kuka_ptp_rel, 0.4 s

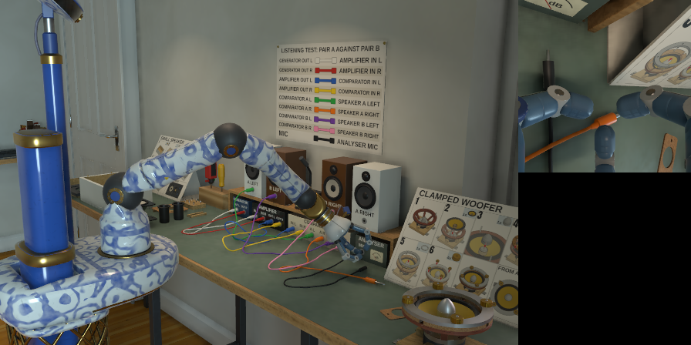R joints 50 58 35 86 68 -34 -14, 652 -381 72, 49 -54 -69, -43 -83 34, 23, tips 0 -19 132, 17 10 132, -17 10 133. Torso joints 527. Base. Camera -591 -1372 642, 63 75 -20, 77 -64 0

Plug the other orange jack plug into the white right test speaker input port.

PTP_REL {A1 -4.08, A2 1.41, A3 0.50, A4 -6.84, A5 15.58, A6 -11.84, A7 -3.19}
GRIP(23.7)
